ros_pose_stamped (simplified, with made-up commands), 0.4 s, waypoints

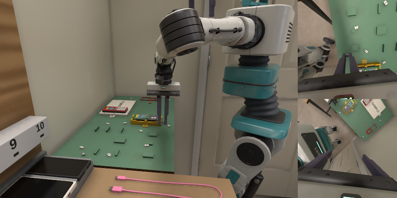R 313 -27 504, -3 -11 -99, 92 -40 1, 128. L 286 335 59, 0 0 -100, 84 55 0, 14. Base. Camera -126 938 388, 60 -74 -30, -78 -63 0
right_pose: {position: {x: 0.3129, y: -0.0266, z: 0.5041}, orientation: {x: 0.834, y: 0.548, z: -0.045, w: 0.037}}
right_gripper: {position: 0.1280}
left_pose: {position: {x: 0.2860, y: 0.3347, z: 0.0591}, orientation: {x: -0.476, y: -0.880, z: -0.001, w: 0.002}}
left_gripper: {position: 0.0138}
base: {forward: 0.0000, left: 0.0000, turn_left: 0.000}

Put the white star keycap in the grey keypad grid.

right_pose: {position: {x: 0.3130, y: -0.0267, z: 0.5040}, orientation: {x: 0.834, y: 0.548, z: -0.045, w: 0.036}}
left_pose: {position: {x: 0.3285, y: 0.2987, z: 0.0591}, orientation: {x: -0.811, y: -0.584, z: -0.001, w: -0.001}}
left_gripper: {position: 0.0118}
base: {forward: -0.0002, left: 0.0000, turn_left: 0.000}
